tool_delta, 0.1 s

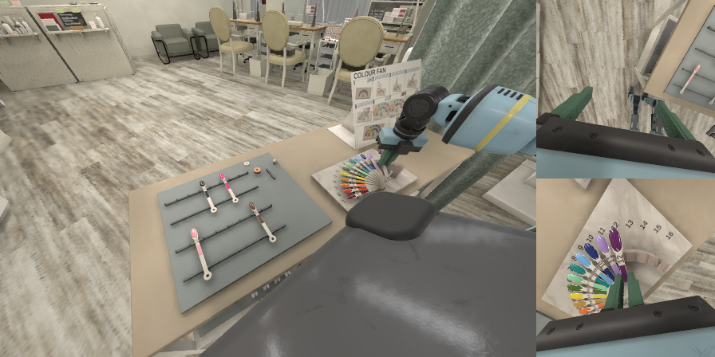R 391 402 449, 3 100 8, 99 -2 -17, 9. L -403 184 -25, 0 100 0, 79 0 61, 110. Base. Head -37 47. Camera 484, 0 73 68, 100 0 0

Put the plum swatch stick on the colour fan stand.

R501499511500493500491 L500500500 B500500500
